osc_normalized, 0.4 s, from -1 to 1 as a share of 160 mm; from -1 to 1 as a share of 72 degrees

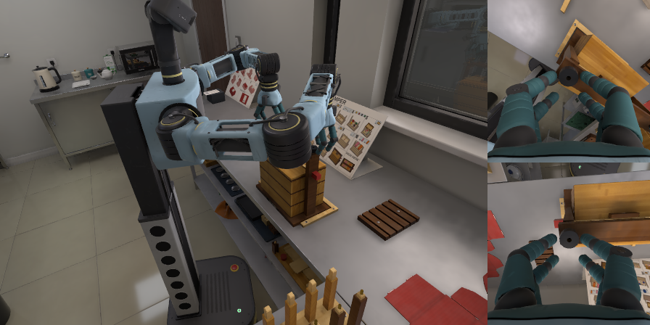R 478 -125 302, 0 0 -100, -29 96 0, 32, tips 19 -24 131, 19 24 131, -19 24 131, -19 -24 131. L 365 87 301, 0 0 -100, 81 -59 0, 32, tips 19 24 131, 19 -25 132, -19 -24 131, -19 24 131. Base. Camera 183 -857 753, 6 84 -54, 99 -12 -9

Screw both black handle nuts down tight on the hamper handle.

[-0.089, 0.053, -0.003, 0.001, 0.001, 0.703, 0.43, 0.000, 0.000, 0.000, 0.000, 0.000, 0.000, 0.000, 0.000, 0.000, 0.000, 0.000, 0.000, 0.099, 0.008, 0.000, 0.001, -0.004, 0.710, 0.42, 0.000, 0.000, 0.000, 0.000, 0.000, 0.000, 0.000, 0.000, 0.000, 0.000, 0.000, 0.000, 0.000, 0.000, 0.000]
